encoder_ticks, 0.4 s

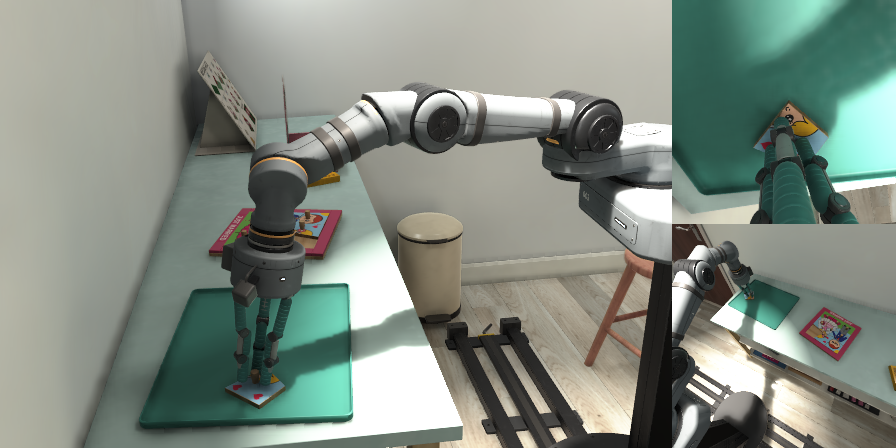R joints -14 -5 72 39 -18 68 67, 756 224 31, 19 7 -98, -90 -38 -20, 23. Torso joints 715. Base. Camera 689 1094 614, -7 -92 -38, -99 9 -5
1890,1992,2866,2487,1838,2819,2814,23,715,0,0,2048

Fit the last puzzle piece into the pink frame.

1890,1992,2866,2487,1839,2818,2814,0,715,0,0,2048
